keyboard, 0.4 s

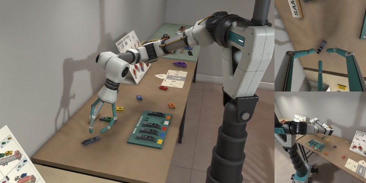R -164 676 1093, -34 93 -11, 60 13 -79, 49, tips 0 -29 200, 27 16 199, -27 16 200. Base. Camera 746, 1 41 91, 100 -3 0

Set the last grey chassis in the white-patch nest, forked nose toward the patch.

> a9 f15 s2 i3 l10
